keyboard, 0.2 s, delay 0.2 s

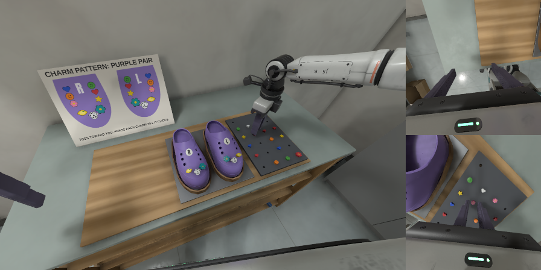R 223 461 430, 0 100 0, 65 0 76, 25. L -390 312 77, 0 100 0, 94 0 34, 110. Base. Head -7 49. Camera 1334, 0 76 65, 100 0 0

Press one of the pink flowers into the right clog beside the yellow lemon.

R> f10
